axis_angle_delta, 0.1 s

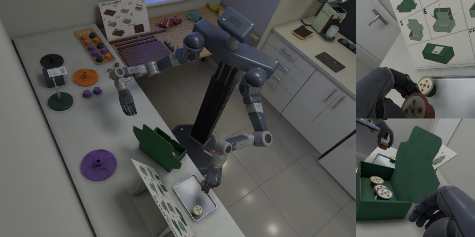R 529 -261 154, -2 42 -91, 55 76 34, 24, tips 15 27 124, 21 67 125, 5 66 125, -13 67 122, -28 69 109. L 604 328 113, 14 5 -99, -92 -36 -15, 39, tips 15 -18 124, 24 -72 125, 7 -72 125, -10 -41 58, -21 -41 53. Base. Camera 1215 357 1334, -56 -26 -79, -60 78 16

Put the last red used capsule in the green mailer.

right position: 0.0 0.0 0.0; gripper: 2.4; thumb: 0.0 0.0 0.0; index: 0.0 -0.1 0.0; little: 0.0 0.0 0.0
left position: -2.5 -4.7 0.4; rotation: -0.01 0.06 -1.00 9.0; gripper: 2.4; thumb: 0.0 -1.0 -0.1; index: -0.1 0.5 -0.1; middle: 0.0 0.6 -0.1; ring: 0.0 -0.1 -0.2; little: 0.0 -0.1 -0.2
base: 0.0 0.0 0.0
